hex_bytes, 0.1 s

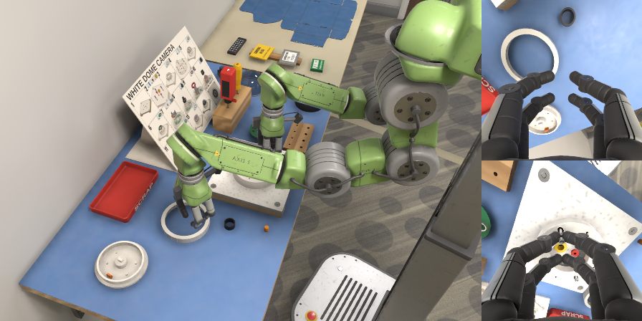R 100 943 933, -2 100 -5, 18 -5 -98, 1, tips 18 -8 146, 18 8 147, -18 7 146, -18 -7 146. L -100 912 673, 0 100 0, 63 0 -78, 19, tips 18 18 146, 18 -18 146, -18 -18 146, -18 18 146. Base. Camera 1042, 1 72 69, 100 -2 0

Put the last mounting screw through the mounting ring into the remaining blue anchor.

80380382A800800800FFF800800800800800800800800800800800800800800800800800800D81800800800800800800800800800800800800800800800
